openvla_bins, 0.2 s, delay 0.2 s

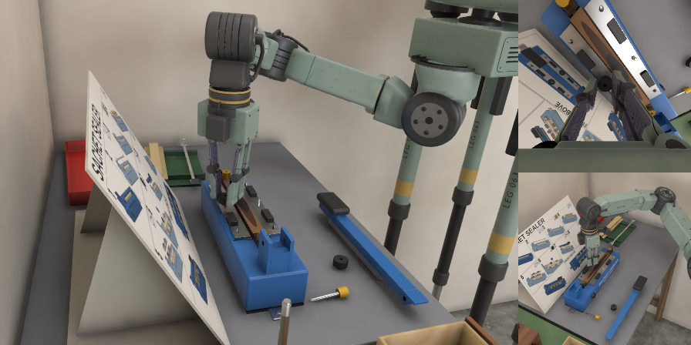R -56 28 780, -7 91 40, 93 21 -32, 22. Base. Camera 1201, 7 -91 -40

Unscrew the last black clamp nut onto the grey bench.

131 119 128 128 131 129 36 128 128 128
